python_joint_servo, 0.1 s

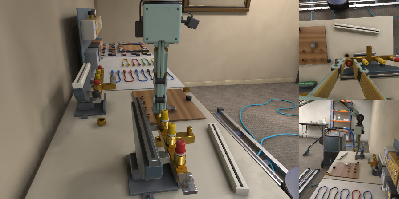R joints -8 59 67 0 54 -160, 1006 142 149, 0 0 -100, 20 98 0, 30. Torso joints 191. Base. Camera 1117 659 379, -15 -91 -39, -99 16 1
arm.servo_j([-0.144, 1.038, 1.169, 0.001, 0.937, -2.800])
arm.gripper.move(0.030)
torso.move(0.191)
base.move(0.000, 0.000, 0.000)

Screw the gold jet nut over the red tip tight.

arm.servo_j([-0.145, 1.038, 1.169, 0.002, 0.937, -2.495])
arm.gripper.move(0.022)
